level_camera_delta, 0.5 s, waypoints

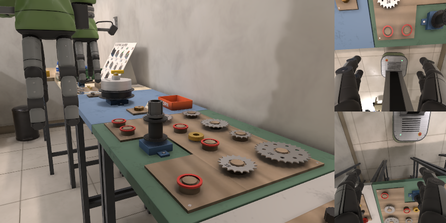R -159 82 350, 0 100 0, -40 0 92, 126, tips 18 -74 147, 18 74 147, -18 74 147, -18 -74 147. L -222 82 702, 0 100 0, 40 0 -92, 126, tips 18 74 147, 18 -74 147, -18 -74 147, -18 74 147. Base. Camera 245, 0 25 97, 100 -1 0

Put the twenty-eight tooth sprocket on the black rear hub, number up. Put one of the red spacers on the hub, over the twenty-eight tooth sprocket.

R504502499500500500500 L504501499500500500500 B617424528
